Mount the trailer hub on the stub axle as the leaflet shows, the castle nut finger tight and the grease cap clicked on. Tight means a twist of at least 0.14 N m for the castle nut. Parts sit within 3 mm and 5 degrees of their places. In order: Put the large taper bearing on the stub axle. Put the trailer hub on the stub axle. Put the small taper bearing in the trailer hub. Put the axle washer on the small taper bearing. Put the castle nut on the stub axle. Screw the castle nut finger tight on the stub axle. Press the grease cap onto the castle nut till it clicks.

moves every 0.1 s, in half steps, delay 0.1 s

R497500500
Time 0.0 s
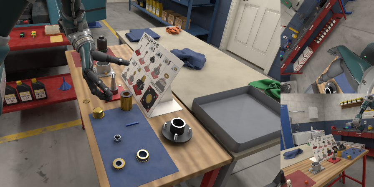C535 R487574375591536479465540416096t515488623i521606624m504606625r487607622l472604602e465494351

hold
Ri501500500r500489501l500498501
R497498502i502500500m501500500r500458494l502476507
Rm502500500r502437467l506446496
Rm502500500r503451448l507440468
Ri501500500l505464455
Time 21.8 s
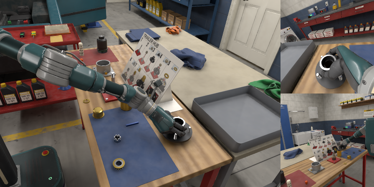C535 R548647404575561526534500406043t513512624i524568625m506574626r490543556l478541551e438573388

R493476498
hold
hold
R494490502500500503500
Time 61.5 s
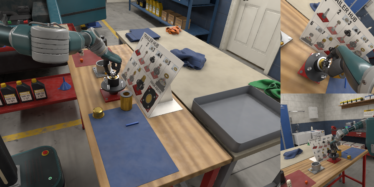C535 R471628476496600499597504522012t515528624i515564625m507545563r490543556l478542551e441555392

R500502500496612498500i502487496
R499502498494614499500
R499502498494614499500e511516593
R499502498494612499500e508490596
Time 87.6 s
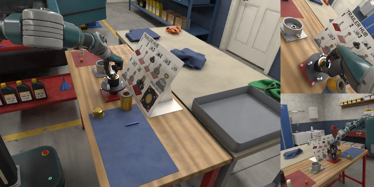C535 R470628476500600500566500575011t515528624i516565625m506543571r490540564l479539557e437544383

R497498500500520500500t502520494i503480493m500500497r500500497l501501498
R497498500500546500500t502521493m500500497r500500497l500500498
R497498500500574500500t503522493i503478492m500500497r500500497l500500498
R499498498500596500500m500500497l500500498
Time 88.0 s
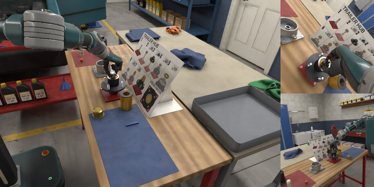C535 R470628476500600500582500558010t515529624i516565625m507543568r490540560l479540554e439547386

R499498498499606498500m500500497r500501497l500501498
R499498498497610500500e527506594
R499498498498610501500m500501498l500501499
R499498498498610501500r499501499l500501499
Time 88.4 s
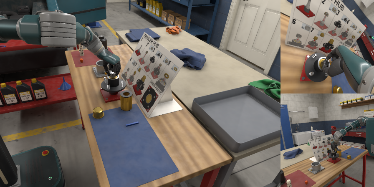C535 R470628476500600501598500483011t516528624i516564625m507543564r490541557l479540552e444549404

R499498498497608500500
R499498498497608500500
R497498500498610501500t502523492m500501499r500502499e499500577
R496498498500610500500e497484577
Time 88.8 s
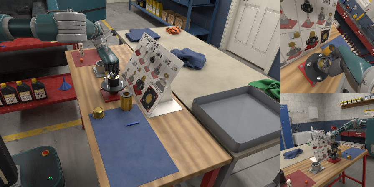C535 R470628476500600500555500416011t516528624i516564625m507544563r490542557l478541551e445552421

R497498500500608500500e494484566
R499498498500608500500
R499496498500608500500
R497498500500608503500
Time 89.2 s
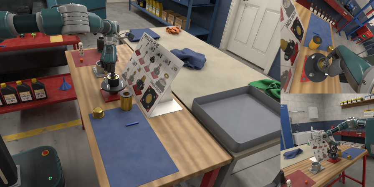C535 R470628476501600500476500403012t515528624i516564625m507545562r490543556l478541551e444553431

R497498500501608502500
R497496500500608500500e502506489
R497496500500608500500
R497496500500608500500
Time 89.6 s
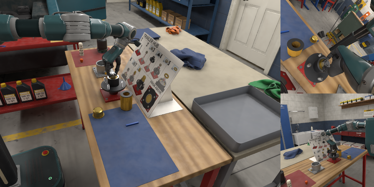C535 R470628476500600500413500450012t514528624i516564625m507545562r490543556l478541551e445556428

R497496500502602499500
R497496500502592499500t504523492
R497496500500582500500
R498496501500572500500
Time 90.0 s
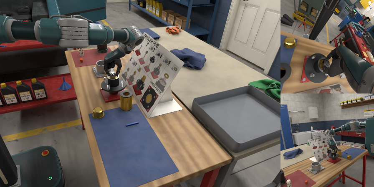C535 R470629476500600500402500521011t513528624i517564625m507545562r490543556l478541551e445558413

R497494502502562499500t508522493
R497494502502556499500
R497494502502550499500t511523492
R497494502502542499500
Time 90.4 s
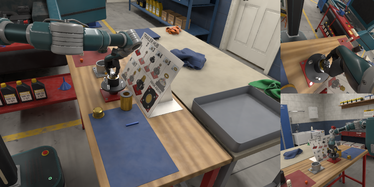C535 R470629476500600499421500562011t510528624i517564625m507545562r490543556l478541551e444557401

R498494501502528499500
hold
Rt514523492
hold
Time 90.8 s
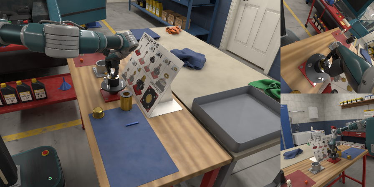C535 R470629476500600500432500573011t509529623i518564625m507545562r490543556l478541551e443556398

Rt516523492
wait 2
Rt511516496i500486495
Rt503504499i500497499
Rt500499500i500501500
Rt500499500i500501500
Rt499498500i500501500
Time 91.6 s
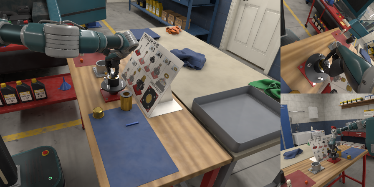C535 R470628476500600500432500573014t510527624i518567625m507545562r490543556l478541551e443556397

Rt500498500i500501500
Rt501493500i499507500m500499503r500499502l500499502
Rt503492500i498511500m500499506r500500504l501497503
R496500501t504494501i498508500r500499504l500498505
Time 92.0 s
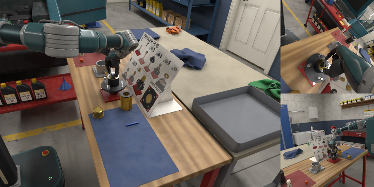C535 R471628476500600500432500574024t511520624i517574626m507544565r490542558l478540553e443556397

Ri498502500m500500506r500497504
Rt502499500m500500505r500498504l500500502
Rm500499505r500499505l501500502
R497496500
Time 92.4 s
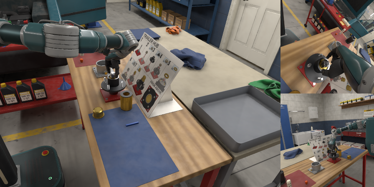C535 R470628476500600500432500574027t514518624i515576626m507544573r490540564l478539557e443556397

R497484500t501500500l501500502
R497472502
R497464502l500500501
R497464500l500500501
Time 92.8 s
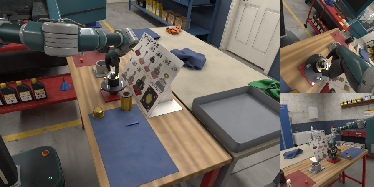C535 R470623476500600500432500574027t515518624i515576626m507543574r490540566l479539559e443554397

R497472500
R496484501500492500500
R497494502500468500500
R498498501500438500500
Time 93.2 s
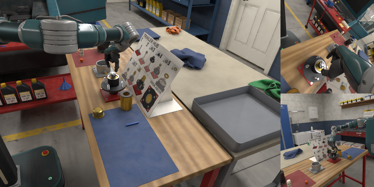C535 R470619476500600501425500566027t515518624i515576626m507543574r490540566l479539559e443553399

R498500501499412498500
R498500501499396498500
R497500502499390498500e504498604
R496500501497390500500
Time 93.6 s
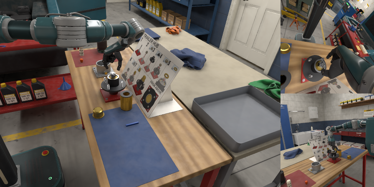C535 R470620476500600501400500500027t515518624i515576626m507543574r490540566l479539559e445554418

R497496500497390500500
R497498500499388498500e493472565
R497500500499388498500
R496498498499388498500
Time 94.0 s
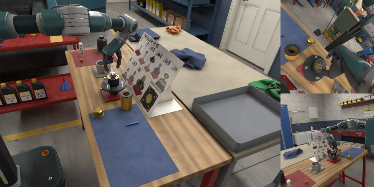C535 R470619476500600501432501426027t515518624i515576626m507543574r490540566l479539559e444549431

R496500498499390498500e496468508
R497500500499390498500
R497498502499390498500
R497498500499396498500
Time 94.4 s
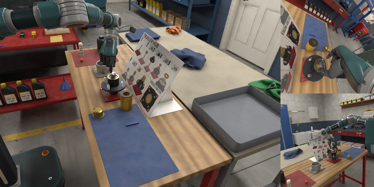C535 R470619476500600501509501400027t515518624i515576626m507543574r490540566l479539559e443541428

R497498500499412498500
R496498501500436500500
R497500502500466500500
hold
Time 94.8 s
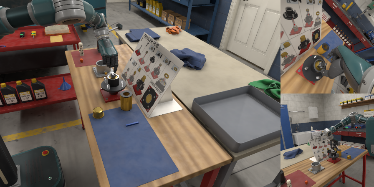C535 R470619476500600500555500417027t515518624i515576626m507543574r490540566l479539559e443538422

hold
R496498501
Ri500501500
Rt500495501i501506501m499500507
Rt500486501i504517501m499504525
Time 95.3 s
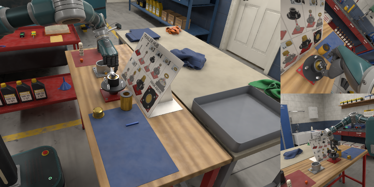C535 R470619476500600500556500417028t515517624i515577626m506543574r490540566l479539559e443537422

Rt500477500i505523500m499529544
Rt500477498i506519498m499553540
Rt500484497i505512497m499550523
Rt500493498m502532504
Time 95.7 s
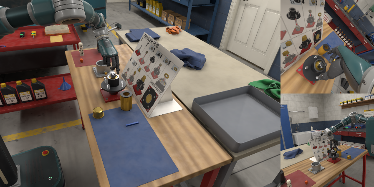C535 R470619476500600500555500417084t515492624i521601626m504582624r490540566l479539559e443537422

Rm502516500
hold
hold
hold
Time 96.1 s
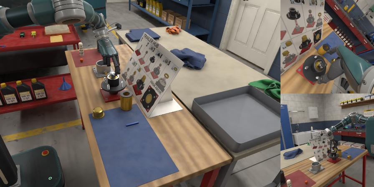C535 R470619476500600500555500417096t515488623i523601626m506606625r490540566l479539559e443537422

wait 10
R496498498t500502501i501502499
R492496489504504495500t500512502i501497500m500494500
R483494477506510491500t500517502i501492500m500488500
R475494462508516484500i500494499m500488500
R468500449510522480500t500508499i500496498m500488500
